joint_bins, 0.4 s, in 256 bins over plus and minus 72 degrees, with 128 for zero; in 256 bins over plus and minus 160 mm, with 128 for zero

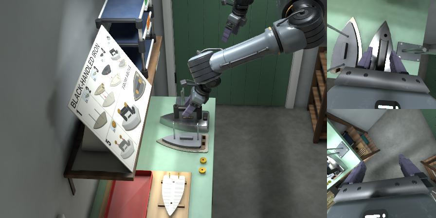R joints 0 100 -48 142 -31 -37 -33, 245 -370 1021, 27 0 -96, -47 -87 -13, 94. L joints 69 7 -121 90 -48 -51 -14, 434 10 885, 50 -1 -87, -3 -100 0, 50. Torso joints 672. Base. Camera 325 1468 2178, 11 -74 -66, -99 -9 -6

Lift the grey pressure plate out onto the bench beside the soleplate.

128 128 128 128 128 128 128 255 133 133 140 136 109 138 134 94 128 128 128 128
